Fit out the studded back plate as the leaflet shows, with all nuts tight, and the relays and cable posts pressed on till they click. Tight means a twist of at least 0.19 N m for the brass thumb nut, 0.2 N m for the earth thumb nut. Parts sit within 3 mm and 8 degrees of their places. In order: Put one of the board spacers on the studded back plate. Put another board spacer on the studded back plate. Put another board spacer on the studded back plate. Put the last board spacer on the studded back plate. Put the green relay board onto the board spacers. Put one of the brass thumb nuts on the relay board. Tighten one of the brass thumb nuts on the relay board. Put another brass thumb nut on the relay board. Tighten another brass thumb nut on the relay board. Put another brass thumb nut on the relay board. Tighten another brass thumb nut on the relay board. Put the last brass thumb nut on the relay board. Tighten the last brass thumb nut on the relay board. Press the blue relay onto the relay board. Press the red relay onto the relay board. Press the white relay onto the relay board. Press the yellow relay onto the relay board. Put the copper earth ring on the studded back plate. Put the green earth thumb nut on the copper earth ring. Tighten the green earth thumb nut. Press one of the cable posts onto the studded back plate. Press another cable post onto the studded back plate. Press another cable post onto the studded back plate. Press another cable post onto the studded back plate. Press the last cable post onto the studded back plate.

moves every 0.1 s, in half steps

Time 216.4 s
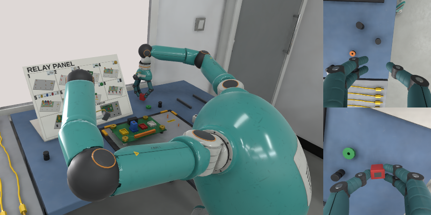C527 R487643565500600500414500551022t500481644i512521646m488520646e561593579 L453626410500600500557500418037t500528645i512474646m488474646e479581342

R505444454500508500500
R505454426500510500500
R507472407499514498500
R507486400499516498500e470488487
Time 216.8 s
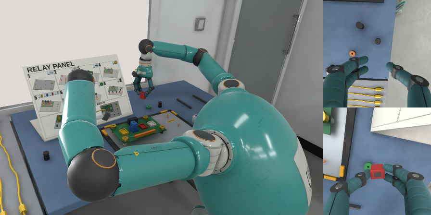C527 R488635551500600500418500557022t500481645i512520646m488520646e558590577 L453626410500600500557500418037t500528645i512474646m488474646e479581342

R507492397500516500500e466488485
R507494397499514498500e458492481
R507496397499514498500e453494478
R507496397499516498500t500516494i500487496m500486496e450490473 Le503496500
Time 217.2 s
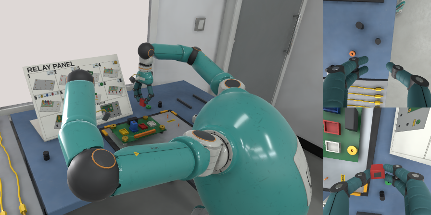C527 R490633525500600500426500567022t500481645i512520646m488520646e549588573 L453626410500600499557499418037t500528645i512474646m488474646e479581342

R509494398500516500500
R509492398500516500500
R509496398499516498500
R505500404497516500500
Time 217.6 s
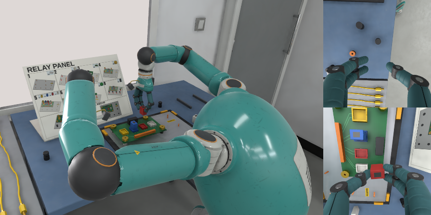C527 R492632503500600500435500576022t500481645i512520646m488520646e536585565 L453626410500600500557500418037t500528645i512474646m488474646e479580342

R505504414498516501500
R504514442500512500500
R502522473500508500500
R501518492
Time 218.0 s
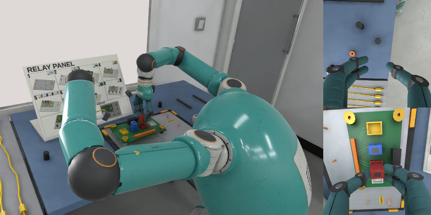C527 R492635492500600500441500581022t500481645i512520646m488520646e528585558 L453626410500600500557500418037t500528645i512474646m488474646e479580342

hold
hold
hold
R500502500500502500500
R503506500
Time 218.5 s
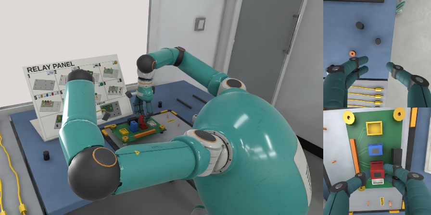C527 R492636492500600500442500582022t500481645i512520646m488520646e527586558 L453626410500600500557500418037t500528645i512474646m488474646e479580342

R503508500500502500500
R501508502
R500510500
R500510500
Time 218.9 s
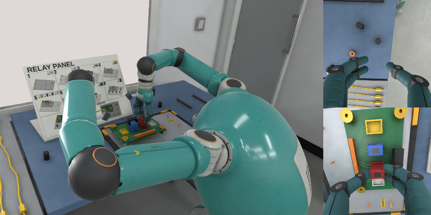C527 R493638492500600500443500582022t500481645i512520646m488520646e528587558 L453626410500600500557500418037t500528645i512474646m488474646e479580342

R500510500
R500510500
R500510500
R500510500
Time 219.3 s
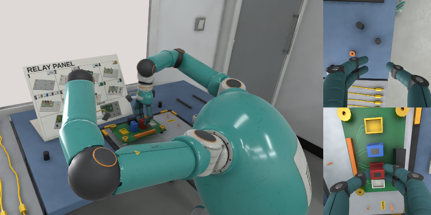C527 R493640492500600500443500582022t500481645i512520646m488520646e527588558 L453626410500600500557500418037t500528645i512474646m488474646e479580342

R500508500
Rt500519492i500486495m500485494
R498504501t500521490i500484494m500483493
R498500501t500522490i500483494m500482493
R498498501
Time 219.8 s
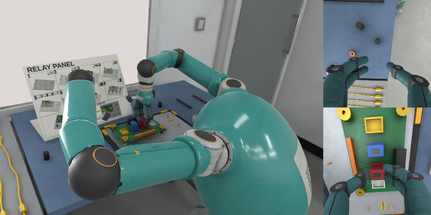C527 R493640492500600500443500582022t500481645i512519645m488519646e527588558 L453626410500600500557500418037t500528645i512474646m488474646e479580342

R498496501
hold
R500496500
hold
hold
R500500500
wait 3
R500498500t500514495i500490497m500489497 L500502517500506500500
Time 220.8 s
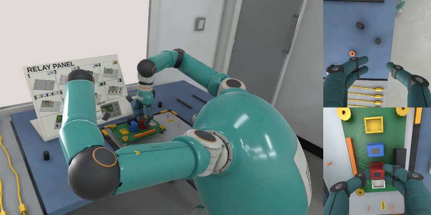C527 R493640492500600500443500582022t500481645i512520646m488519646e527588558 L453626411500600500556500417037t500528645i512474646m488474646e479580342

R498496501t500502500i500498500m500498500 L501504537500510500500
Rt500499500i500501500m500501500 L501506557500516500500
R500494500t500498500i500502500m500502500 L501506574500520500500
R500482500t500498499i500503499m500503499 L502506589500522500500
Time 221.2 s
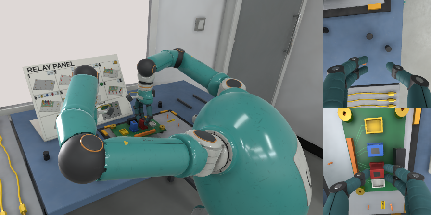C527 R493639492500600500443500582027t500478645i512522646m488521646e527588558 L453627425500600499545499411037t500528645i512474646m488474646e472580351

R500468503 L502506596500522500500
R508464521500496500500 L503508598500522500500e459492586
R517468542499490498500t500498500i500501500m500502500 L502508596500522500500
R528476567500482500500i500501501m500502501 L502506596501522502500
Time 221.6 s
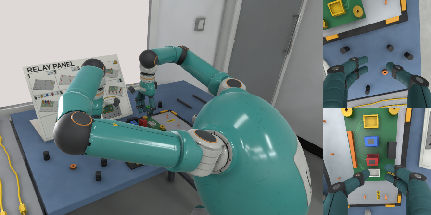C527 R495632498500600500438500579030t500476645i512523645m488523646e532585561 L454629446500600499529499404037t500528645i512474646m488474646e462579370

R534484585500478500500t500498501i500501501 L502508596503520500500
R537490592500478500500i500501501 L503508598502520499500
R538492594500478500500 L502506596500522500500
R538490594500476500500 L502506596501522502500e495500594
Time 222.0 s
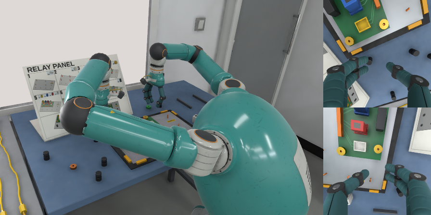C527 R503629519499600499426500567033t500474646i512524646m488525647e550586573 L455631468501600499513499401037t500528645i512474646m488474646e458581391

R535490593502476499500i500501500 L502506596501522502500
R535492593502476499500 L502508596501522502500
R537492592500476500500 L503508593501522502500
R536490588500476500500 L502506589501522502500
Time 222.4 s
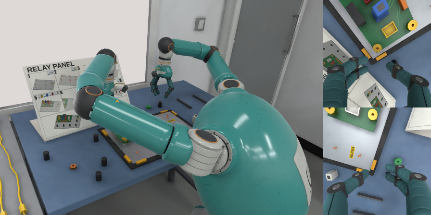C527 R512627540500600499415500552033t500474646i512525646m488525647e571586579 L455632489500600499496499400037t500528645i512474646m488474646e459582412

R532492579502478499500 L503504580500520500500
R523494560502482499500 L503504560500516500500e521502562
R514496542500486500500 L500504540503512500500e515498536
R507498520e519494498 L499502518
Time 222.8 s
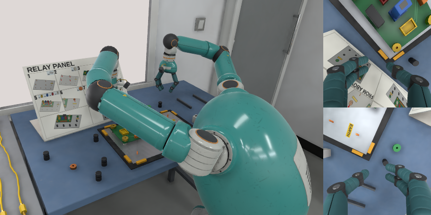C527 R516626552500600499409500541033t500474646i512525646m488525647e583585580 L456633500501600500485500401037t500528645i512474646m488474646e464583426

R502498506e506492498 L499502506501502502500
hold
hold
B499500499
